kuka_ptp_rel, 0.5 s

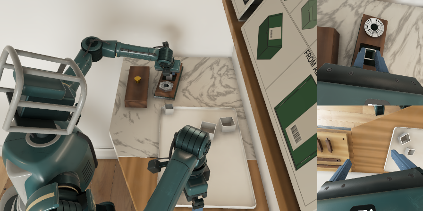R joints 144 57 -108 99 -56 113 -136, 370 -300 247, 0 0 -100, 0 100 0, 110. L joints 117 54 -123 79 70 -79 -92, 574 501 62, 28 54 -79, 89 -46 0, 27. Torso joints 265. Base. Camera 162 -763 986, 21 73 -65, 96 -27 0

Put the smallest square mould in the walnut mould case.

L: PTP_REL {A1 -1.03, A2 0.11, A3 -0.09, A4 0.13, A5 -0.52, A6 0.81, A7 0.72}
L: GRIP(18.9)
